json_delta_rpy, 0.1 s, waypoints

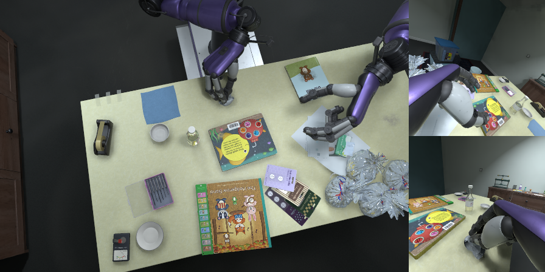R 549 -167 33, 57 -5 -82, 26 -94 24, 0, tips 27 70 218, 42 86 219, 11 90 221, -18 75 98, -39 73 89. L 759 94 223, -15 -83 -53, -99 17 0, 95, tips 27 -22 217, 41 -143 220, 11 -143 219, -17 -70 115, -37 -68 104. Camera 985 -352 1157, -24 6 -97, 22 98 0

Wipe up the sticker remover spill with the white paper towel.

{"right": {"position": {"x": 10.4, "y": 10.0, "z": 1.2}, "rotation": {"roll": -0.2, "pitch": 0.4, "yaw": -0.3}, "thumb": {"thumb_x": 2.0, "thumb_y": 19.6, "thumb_z": -7.0}, "index": {"index_x": -2.3, "index_y": -7.1, "index_z": -2.8}, "middle": {"middle_x": -1.0, "middle_y": -11.5, "middle_z": -5.9}, "ring": {"ring_x": -0.3, "ring_y": 0.3, "ring_z": -0.4}, "little": {"little_x": 1.1, "little_y": 0.5, "little_z": 0.1}}, "left": {"position": {"x": -0.1, "y": -0.4, "z": 0.3}, "rotation": {"roll": 0.0, "pitch": 0.0, "yaw": 0.4}, "thumb": {"thumb_x": 0.1, "thumb_y": 0.2, "thumb_z": 0.0}, "index": {"index_x": 0.0, "index_y": -0.2, "index_z": 0.0}, "middle": {"middle_x": 0.0, "middle_y": -0.1, "middle_z": 0.0}, "ring": {"ring_x": -0.1, "ring_y": 0.0, "ring_z": -0.5}, "little": {"little_x": 0.3, "little_y": 0.7, "little_z": 0.1}}}
